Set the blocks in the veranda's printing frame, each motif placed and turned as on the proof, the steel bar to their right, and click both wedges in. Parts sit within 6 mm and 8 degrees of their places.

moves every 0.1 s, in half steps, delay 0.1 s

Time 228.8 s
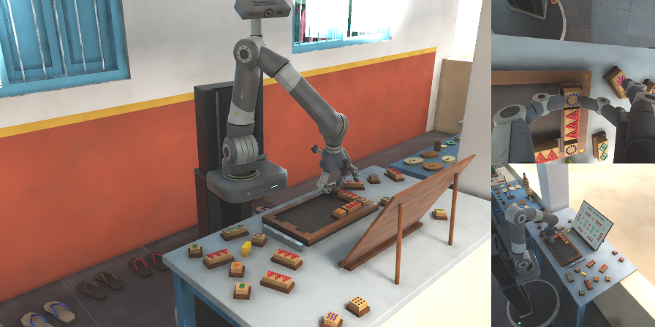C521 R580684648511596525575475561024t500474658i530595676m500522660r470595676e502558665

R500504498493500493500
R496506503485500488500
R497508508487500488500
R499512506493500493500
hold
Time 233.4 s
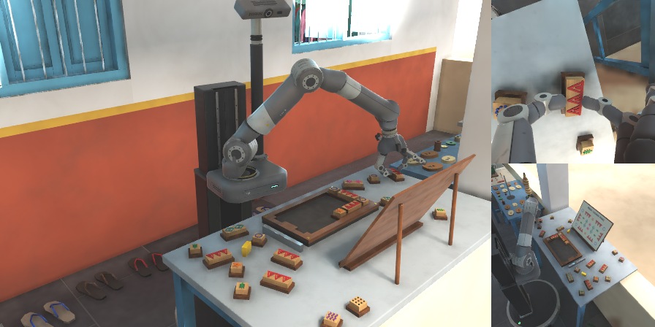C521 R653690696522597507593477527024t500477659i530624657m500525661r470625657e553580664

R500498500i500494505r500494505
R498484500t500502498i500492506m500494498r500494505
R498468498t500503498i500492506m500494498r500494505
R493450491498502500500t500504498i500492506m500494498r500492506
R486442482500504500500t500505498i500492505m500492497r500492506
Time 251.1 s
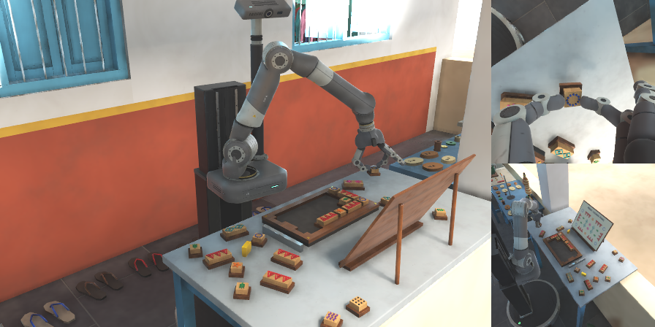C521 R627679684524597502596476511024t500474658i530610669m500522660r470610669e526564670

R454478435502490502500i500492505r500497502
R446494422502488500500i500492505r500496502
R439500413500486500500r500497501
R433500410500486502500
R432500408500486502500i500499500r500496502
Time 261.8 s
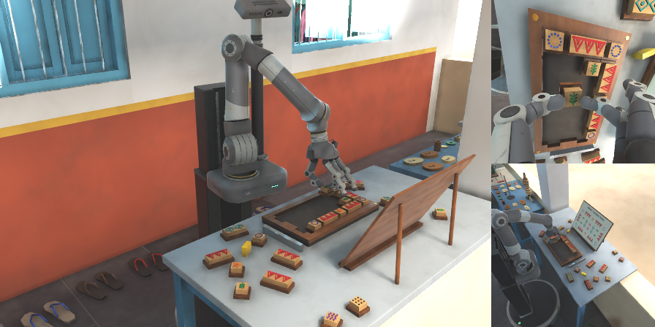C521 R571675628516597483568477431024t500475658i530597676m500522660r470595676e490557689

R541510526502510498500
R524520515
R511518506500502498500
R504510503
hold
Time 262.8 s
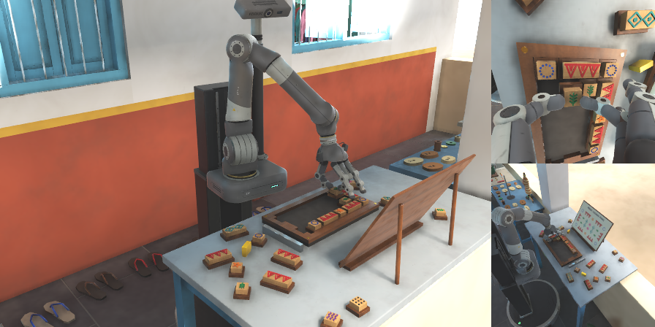C521 R579681633517597481563475426024t500474658i530597676m500522660r470595676e495557682

R500520500498500500500
R502516498
R504516497
R504510499
hold
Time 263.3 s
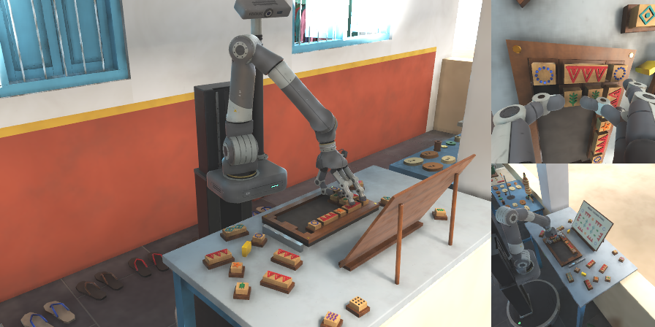C521 R579687633517597480563474427024t500474658i530597676m500522660r470595676e497557677

hold
hold
Rt500504498i500499500m500493497
R502502498t500501499m500498499
R502500498t500499500i500501500m500501500
R500496498t500498500i500501500m500503500
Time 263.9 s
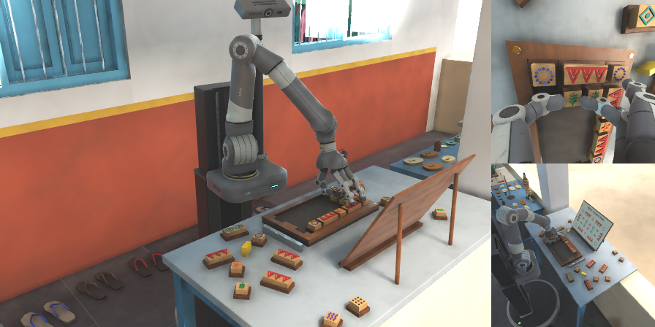C521 R579687633518596480563474427025t500474657i530596676m500521660r470595676e498557676

R500484500t500496500m500504500
R502472500m500504500
R508460499500492500500t500498500i500503498m500503500r500504498
R514458498500484500500t500500501i500514492r500515492
R529472498500472500500i500520487r500520489
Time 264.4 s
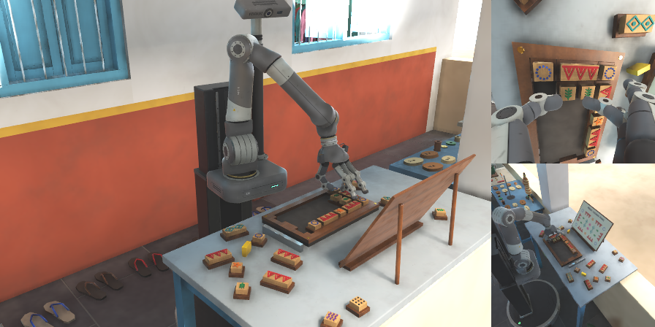C521 R581680633519596481566473430032t500470657i530599675m500526660r470596675e495557681

R543492496502458502500i500520486r500520488
R560500492502442502500t500501500r500516489
R572502493500430500500i500509493r500510492
R579500494500422500500i500505496r500506494
R586500491502418500500i500503497r500504497
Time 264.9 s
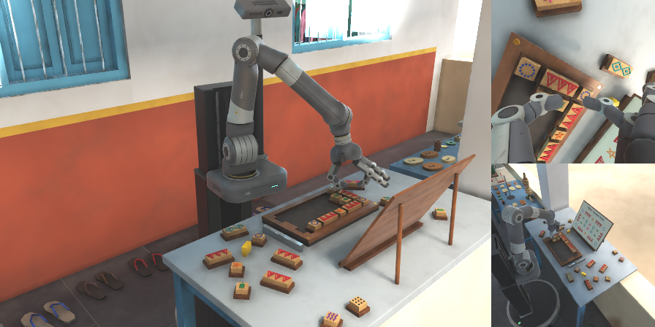C521 R596677632524597493593475473032t500471658i530623659m500526660r470622660e501557669

R588500490502416500500e551532388
R586500491500416500500i500503497e553542388
R582500493498420500500i500503497e556548399
R577502494498426500500i500503497
R566508493500440500500i500503497
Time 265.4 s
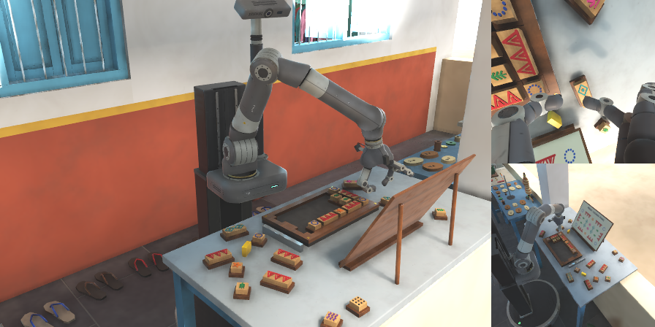C521 R620677630520597512585477548032t500471658i530620661m500527660r470625657e516567640

R551514497500452500500i500503497
R534522499500468498500i500503497
R520528499500482498500
R508520497498492498500i500506494
R502510500
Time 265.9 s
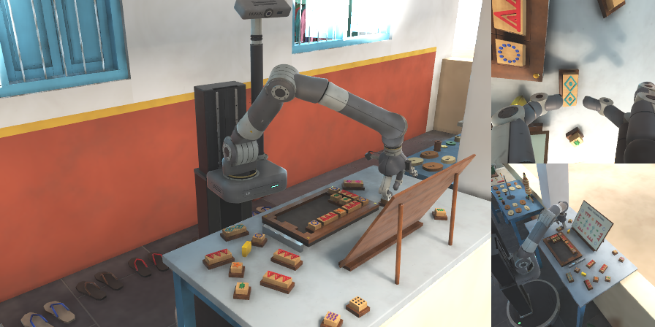C521 R630683629515597518563477574032t500471658i530617663m500527660r470625657e529579626

R500502502500500500500
hold
hold
hold
R500518500
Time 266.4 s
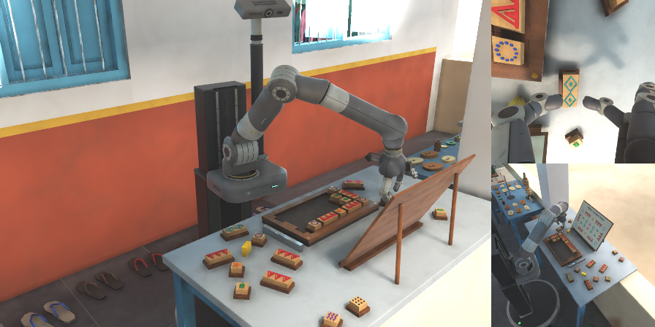C521 R631684629515597518563477574032t500471658i530619662m500527660r470625657e529580626

R500536500
R500532500
R500518500t500504500m500495500
R498508500t500510500
R500504500m500495500
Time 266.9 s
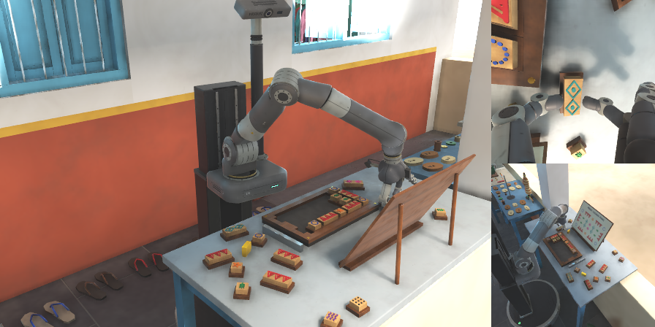C521 R631690629515597518563477574029t500472658i530619662m500525660r470625657e531582624

R500502500t500503500m500495500
R500502500t500498499i500505495m500496498r500499501
R500502500t500499497i500503497m500493496r500495504
R500498500i500501499m500494497r500493506
R500484500t500503498i500499500m500493498r500493506
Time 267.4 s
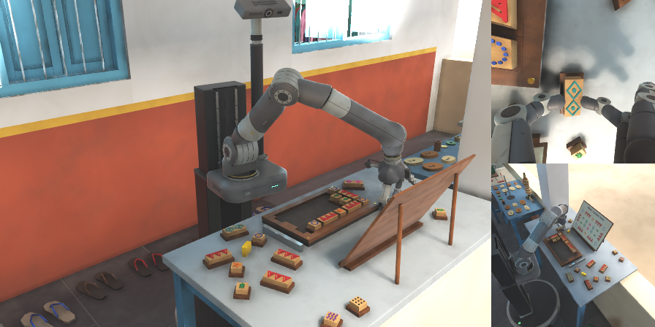C521 R631690629515597518563477574025t500474658i530618663m500522660r470622659e531582624

R498468500i500499501r500492506
R488452498t500505499i500498501m500493498r500492506
R476442497500502500500t500506498i500499501m500492496r500492506
R458446494500504500500i500497502m500491496r500492505
R439458492500504500500t500506497i500493504m500490495r500492505
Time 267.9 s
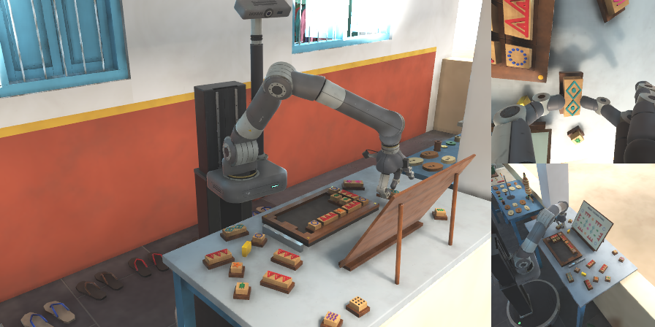C521 R627679628515597518564477573024t500474658i530614666m500522661r470611668e526577627

R416478491500506500500i500495503r500493504
R401494487500508500500i500498501r500493504
R389498485502508502500
R383498486502510502500r500495503
R387500487500510502500
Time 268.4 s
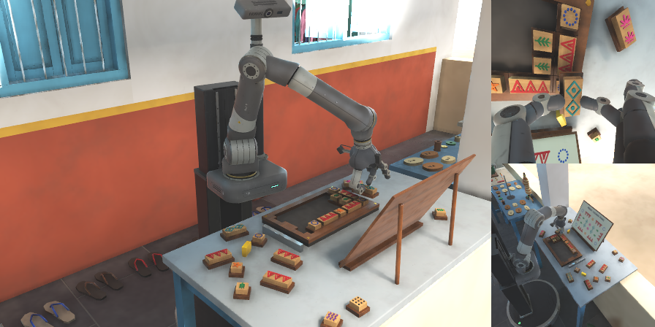C521 R601675625517597516569476569024t500474658i530603673m500522661r470601674e507565639

R395502488502508502500
R413502488502506502500
R431502491502504502500
R452510496502504502500
R470520496
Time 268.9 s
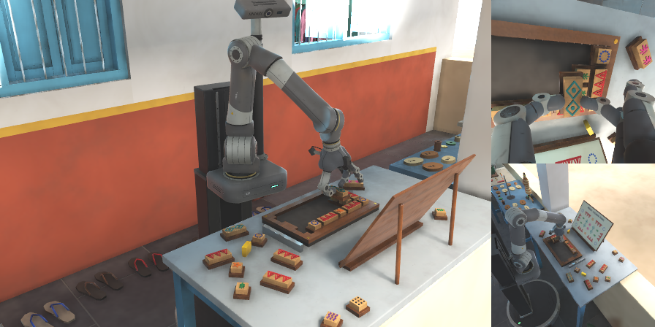C521 R577675622518597515573476564024t500474658i530603673m500522661r470598675e497557663

R486518496
R494508499
hold
R500500500
hold
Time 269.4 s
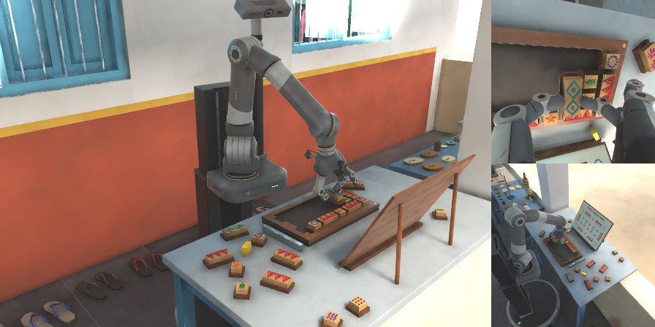C521 R574679622518597516574476563024t500474658i530603673m500522661r470598675e497557663

hold
R500516500502500498500
R502530500504500497500
R500528498
R500520498
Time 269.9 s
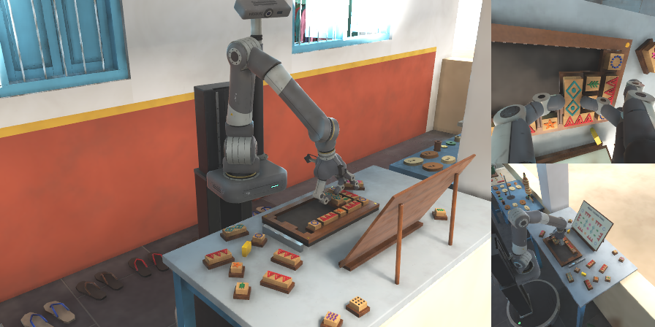C521 R574683622519597518573474563024t500474658i530603673m500522661r470598675e496558658

R504516501
R506516499
hold
hold
hold
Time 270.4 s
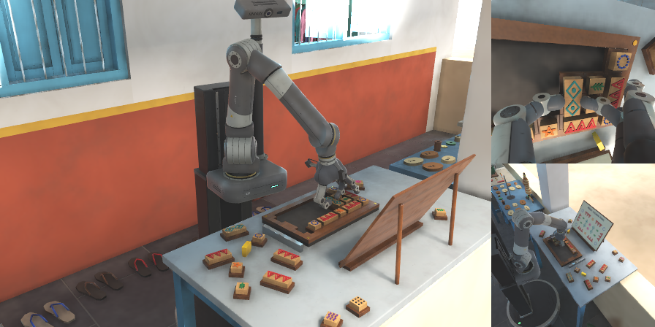C521 R575687622519597518573474563024t500474658i530603673m500522661r470598675e496559652

hold
R500502498t500503499i500503498m500495498
Rt500499500i500501500m500499500
Rt500498500m500502500
R502496498t500497500m500503500
R500484500t500496500m500504500
